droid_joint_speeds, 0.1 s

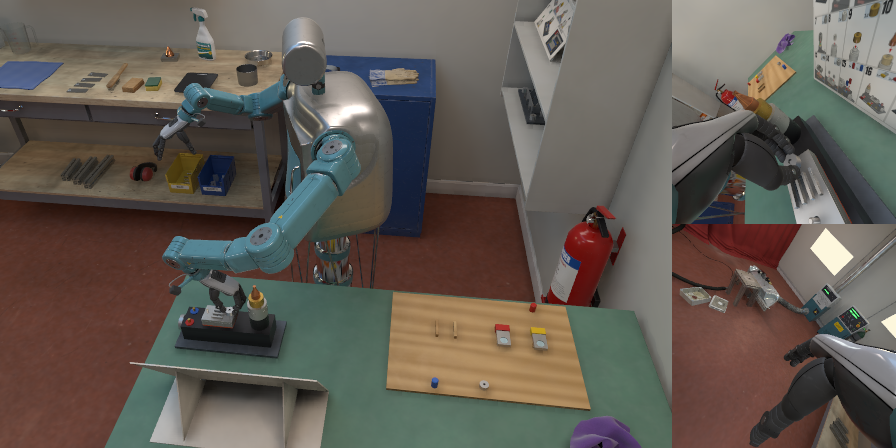R joints 29 47 -16 118 40 -90 31, 472 -315 249, 0 0 -100, 100 0 0, 96, tips 15 -12 123, 21 106 124, 4 106 125. L joints 72 45 -93 82 93 -106 -156, 377 328 120, 0 0 -100, 96 -28 0, 15, tips 16 -31 124, 24 -62 125, 6 -61 126. Torso joints 449. Base. Camera 338 1417 1283, -19 -75 -64, -97 25 -1

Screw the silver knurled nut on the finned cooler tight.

[0.00, 0.00, 0.00, 0.01, -0.01, -0.01, 0.01, 0.00, 0.000, 0.000, 0.000, 0.000, 0.000, 0.000, 0.000, 0.000, 0.000, -0.03, 0.04, 0.06, -0.04, 0.08, 0.03, 0.10, 1.00, -0.009, 0.048, 0.019, -0.001, -0.023, 0.008, 0.009, -0.028, 0.010, 0.000, 0.000, 0.000, 0.00]
